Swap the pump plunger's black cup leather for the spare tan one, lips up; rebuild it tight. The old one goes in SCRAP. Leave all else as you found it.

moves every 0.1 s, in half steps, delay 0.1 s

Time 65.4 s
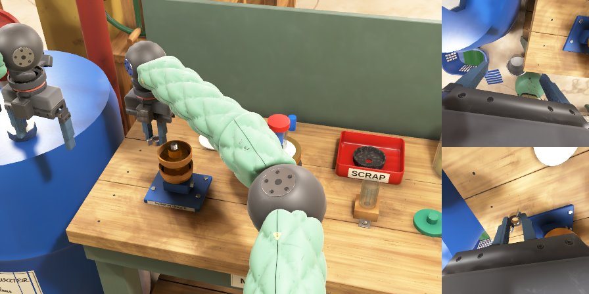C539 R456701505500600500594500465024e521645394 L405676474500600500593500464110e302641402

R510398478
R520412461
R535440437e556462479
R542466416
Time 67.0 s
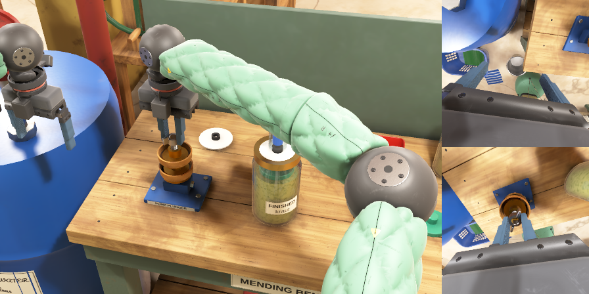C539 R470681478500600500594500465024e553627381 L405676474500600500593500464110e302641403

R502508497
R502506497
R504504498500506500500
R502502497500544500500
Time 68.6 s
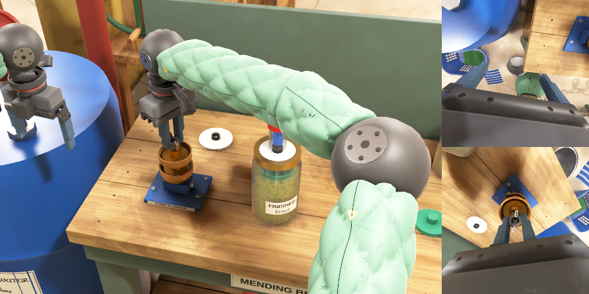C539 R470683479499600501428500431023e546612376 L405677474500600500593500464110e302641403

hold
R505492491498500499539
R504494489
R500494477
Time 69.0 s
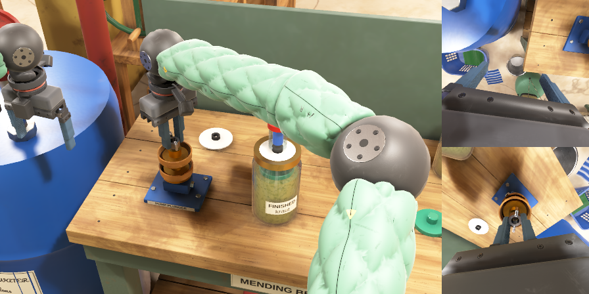C539 R470683478500600501426500432031e546611376 L405676474500600500593500464110e302641402

R494498466
R499502458500494500500
R504500454500488500500
R494496455500486500500
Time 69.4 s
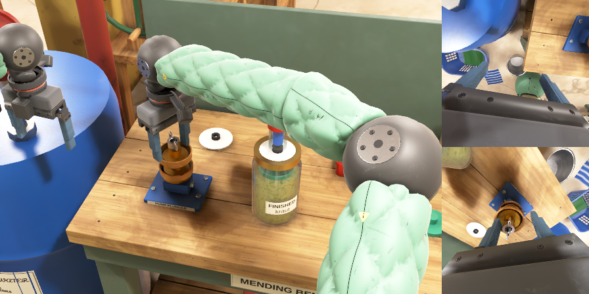C539 R470683471500600500428500430062e549610374 L405676474500600500593500464110e302641403

R478496459500484500500
R464496479500484500500
R460498497500486500500
R462498513500486500500
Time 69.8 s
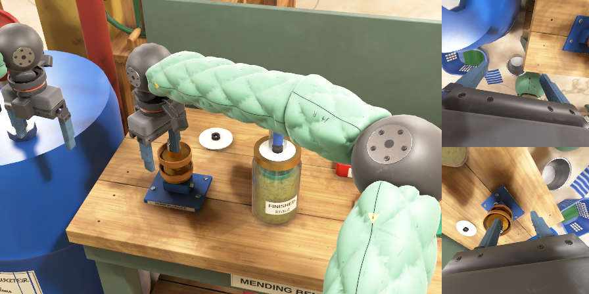C539 R464683465500600501437501423062e551608372 L405676474500600500593500464110e302641402

R469498521500484500500
R485496530499484502500e461530531
R502498536499484502500
R521496535500484500500
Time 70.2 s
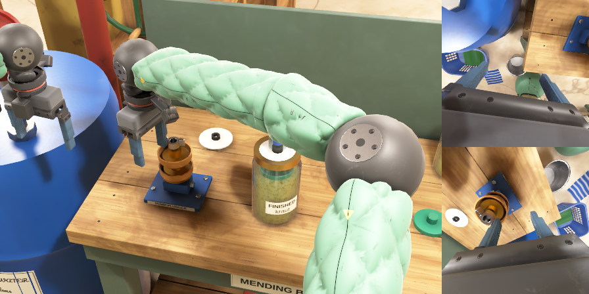C539 R459683471500600500445500416062e545611376 L405676474500600500593500464110e302641403

R535498527502484501500
R545496510502484501500
R552498491501486498500
R548496477501486498500
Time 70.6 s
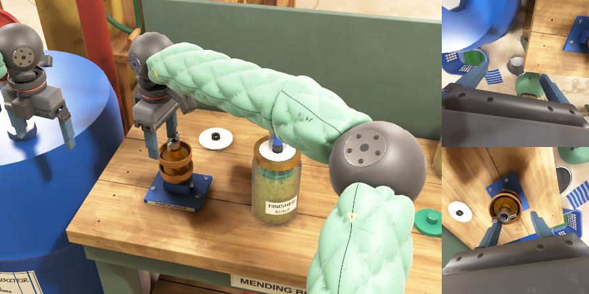C539 R466684475500600500456500410062e546615378 L405676474500600500593500464110e302641403

R546496469500486500500
R527498458500486500500
R508498451500484500500e518500492
R485498459500484500500
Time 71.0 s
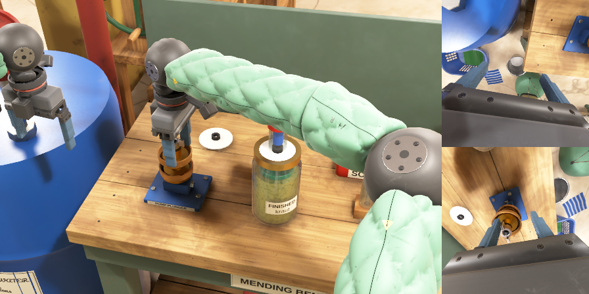C539 R473684469500600500466500406063e556614373 L405676474500600500593500464110e302641403

R471496467500486500500
R463496483500486500500
R462496498500484500500
R464498514500484500500
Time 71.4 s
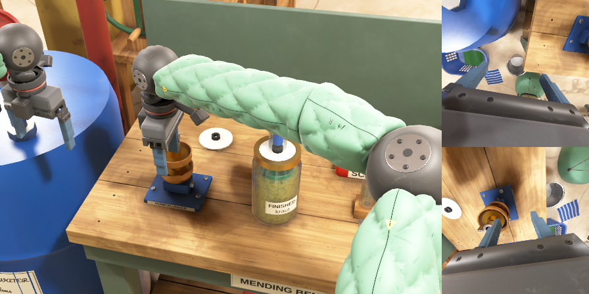C539 R467684464500600501477501403062e556612372 L405676474500600500593500464110e302641402

R470498524500486500500
R489498535499486502500
R507498539499484502500
R529498533502484501500
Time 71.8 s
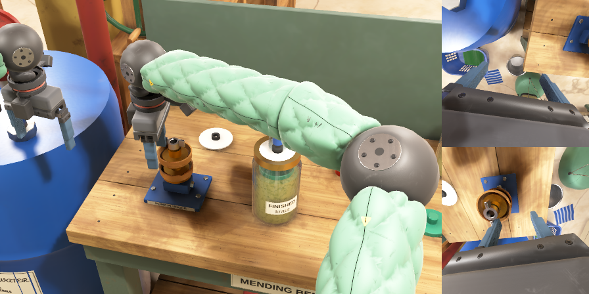C539 R462684470500600500488500401062e550616377 L405676474500600500593500464110e302641403

R543498521502484501500e504520509
R551496509500486500500
R552496498501486498500
R548498482503486499500
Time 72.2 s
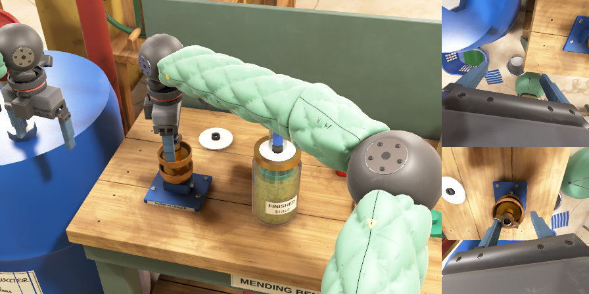C539 R471684474500600500499500400062e552618377 L405676474500600500593500464110e302641403

R536498466500486500500
R519496456500486500500
R501494454500484500500
R483496462500484500500
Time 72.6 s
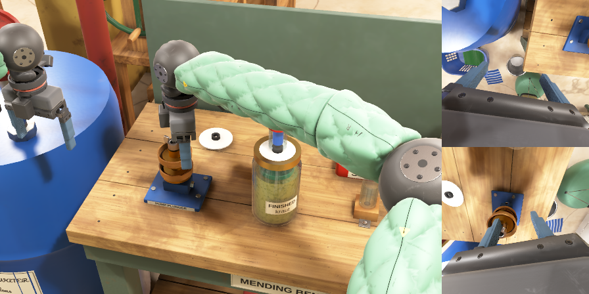C539 R477684468500600501510501401063e561618373 L405676474500600500593500464110e302641402

R467498476500486500500
R460498488500486500500
R460498497498484499500
R466498515500484500500
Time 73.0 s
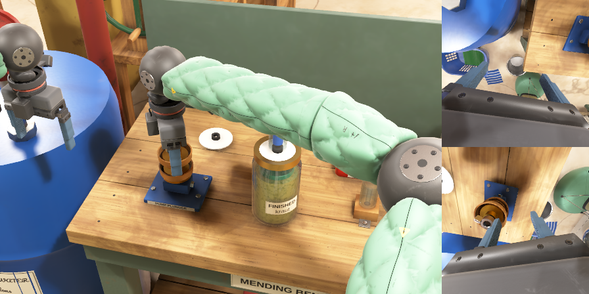C539 R470684464500600501521500402062e561618373 L405676474500600500593500464110e302641402

R477498531500484500500e454522531
R499498541500484500500e461524528
R511496541500486500500
R514496524502492501500
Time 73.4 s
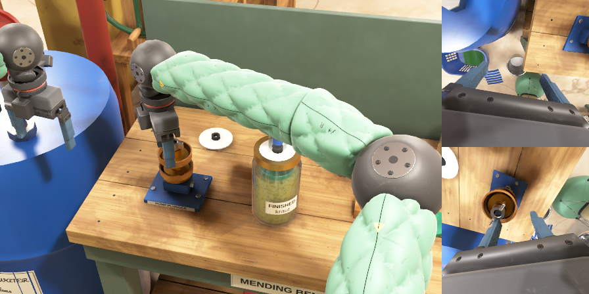C539 R467684471501600500533500405062e554620377 L405676474500600500593500464110e302641403

hold
hold
R503496499500500500500
hold
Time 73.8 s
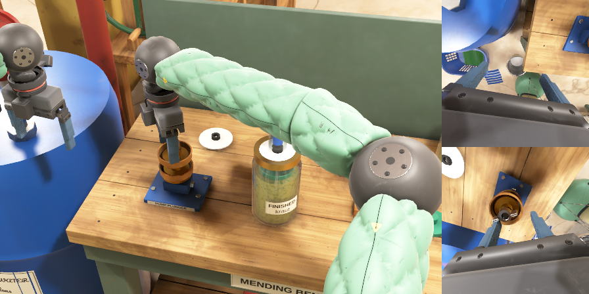C539 R468684473500600500535500406062e553621378 L405676474500600500593500464110e302641403

R501498498
R505498499
R520498505500494500500
R538496511500488500500
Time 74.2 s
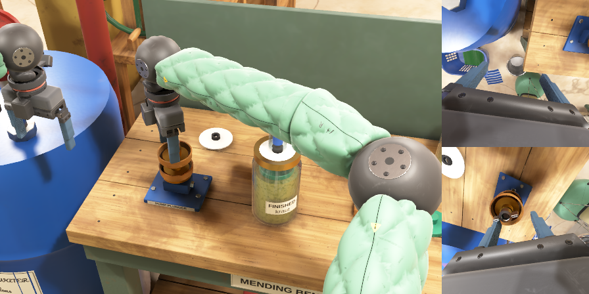C539 R469684474500600500536500407062e553621378 L405676474500600500593500464110e302641403

R549498508500486500500
R554498499500486500500
R546496481500486500500
R531496463500484500500
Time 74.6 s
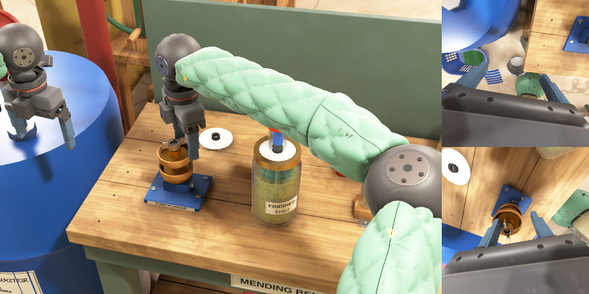C539 R478685475500600500545500411062e558623377 L405676474500600500593500464110e302641403

R509494457501484498500
R487496458501486498500
R475496464500486500500e492502507
R468498475499484502500e482504511
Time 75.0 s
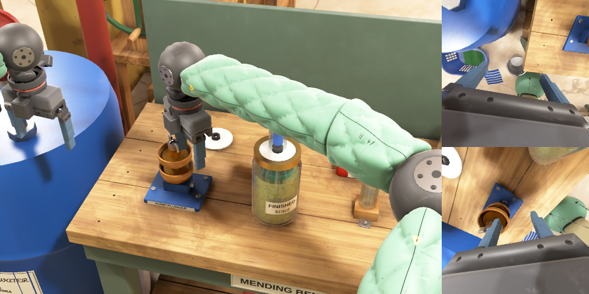C539 R479684467500600501555500417062e565623373 L405676474500600500593500464110e302641402

R464498490499484502500e470510520
R462498506500484500500e460520530
R467496525500484500500e451524536
R481498537500486500500
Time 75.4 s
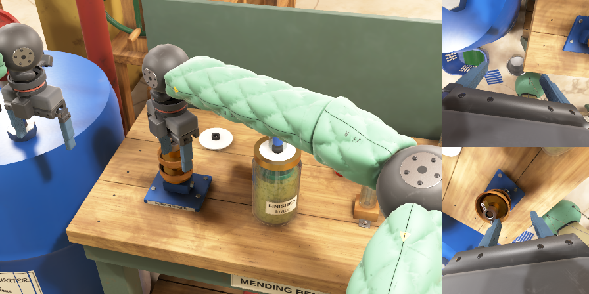C539 R471684466500600500564500423062e561622375 L405676474500600500593500464110e302641402

R501498542500486500500
R519498539502486501470
R511500532502490501500
R495502525
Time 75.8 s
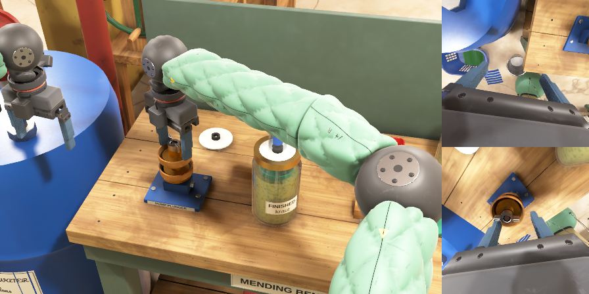C539 R471685475500600500572500431052e556625379 L405676474500600500593500464110e302641403

R492502509500500500460
R498498499500500500468
hold
hold
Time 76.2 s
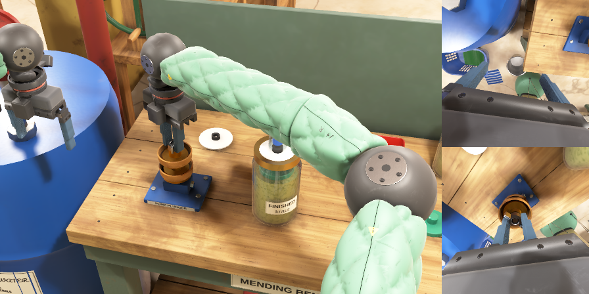C539 R470685478500600500573500431025e553627381 L405676474500600500593500464110e302641403

R503496495500508500500
R503496495500546500500
R503496495500586500500e476486505
R503496495500606500500
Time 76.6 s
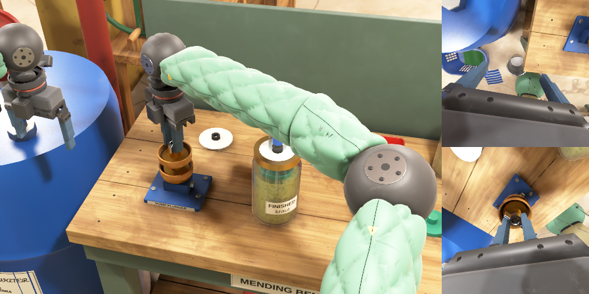C539 R470685478500600500556500417025e553626381 L405676474500600500593500464110e302641402

R503496495500606500500
R503496495500610500500
R503496495500610500500e471480502
R503496495500610500500
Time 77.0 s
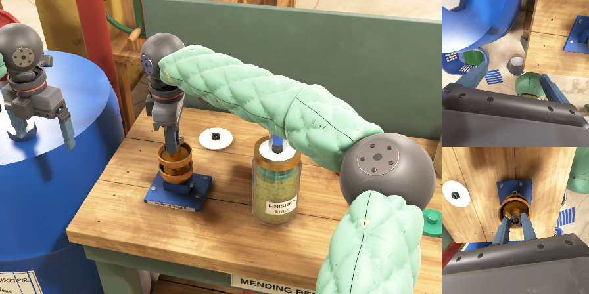C539 R470685478500600501481500402025e550620379 L405676474500600500593500464110e302641402

R502496492498608499500
R502496492498608499500e467480501
R501496494500606500500e464478502
R501496494500568500500
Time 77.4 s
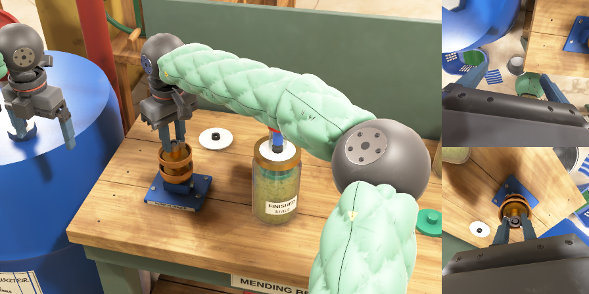C539 R470685478500600501418500443025e547613377 L405676474500600500593500464110e302641403

R501496494498530499500
hold
hold
R501496494500508500540
R501492494500502500540
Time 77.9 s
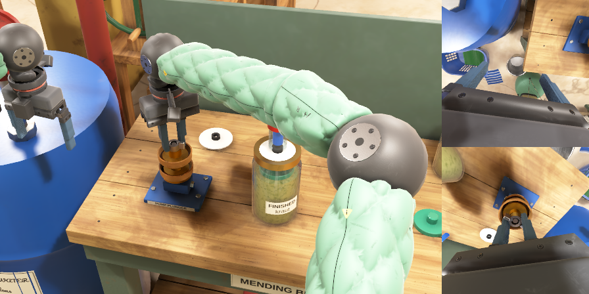C539 R470685478500600500410500457025e545610376 L405676474500600500593500464110e302641403

R501464494500502500540
R501432491500504500536
R494414475
R485410454
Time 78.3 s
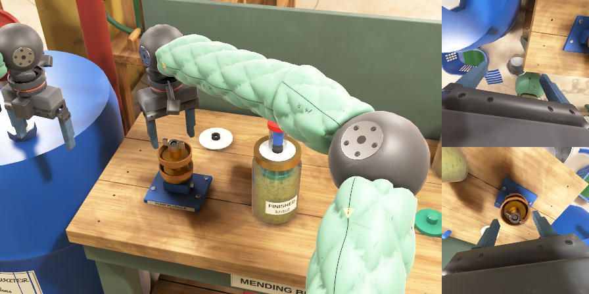C539 R470679478500600500410500456074e545608375 L405676474500600500593500464110e302641402

R476422430e496456475
R470436416e499456469
R473452424
R480464440
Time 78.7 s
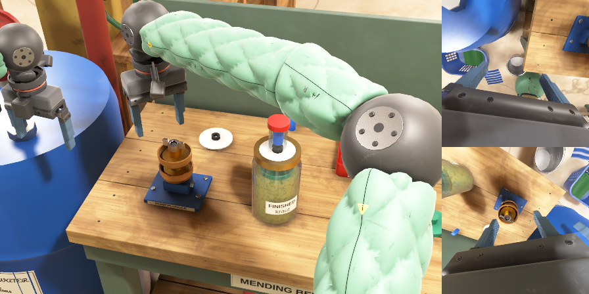C539 R465662465500600501410500457074e547596366 L405676474500600500593500464110e302641403

R490480466
hold
hold
hold
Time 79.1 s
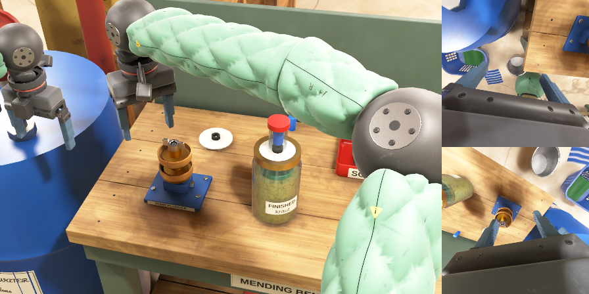C539 R462658457500600501410500457074e548592363 L405676474500600500593500464110e302641403

hold
hold
hold
hold
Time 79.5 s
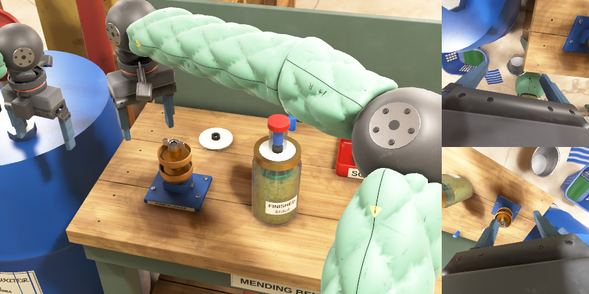C539 R462658457500600500410500457074e548592363 L405676474500600500593500464110e302641403

hold
hold
hold
hold
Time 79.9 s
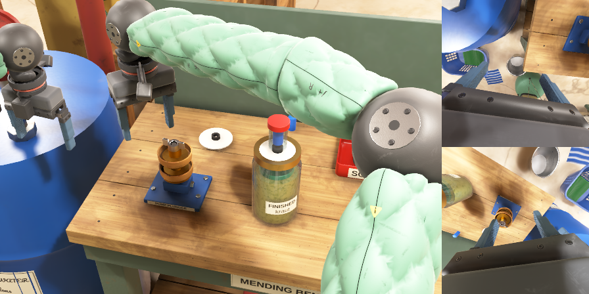C539 R462658457500600500410500457074e548593363 L405676474500600500593500464110e302641403

hold
hold
hold
hold
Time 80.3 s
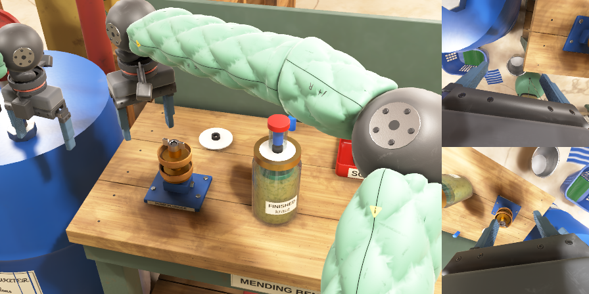C539 R462658457500600500410500457074e548593363 L405676474500600500593500464110e302641403

done
